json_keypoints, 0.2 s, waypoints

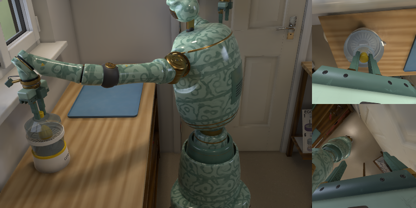R 114 -502 1104, 0 0 -100, 0 -100 0, 110. L 448 693 1033, -2 -1 -100, 14 -99 1, 24. Base. Camera -457 1405 1651, 43 -76 -49, -88 -47 -5
{"right": {"points": [114.1, -502.4, 1224.0, 114.0, -437.4, 1104.0, 114.0, -567.4, 1104.0]}, "left": {"points": [450.4, 694.5, 1152.8, 451.4, 671.3, 1033.1, 445.2, 714.7, 1032.6]}, "base": [0.0, 0.0, 0.000]}

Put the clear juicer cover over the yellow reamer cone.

{"right": {"points": [113.9, -502.4, 1224.0, 113.8, -437.4, 1104.0, 113.8, -567.4, 1104.0]}, "left": {"points": [450.6, 694.8, 1144.3, 451.5, 673.7, 1024.5, 446.0, 712.6, 1024.1]}, "base": [0.0, 0.1, 0.000]}
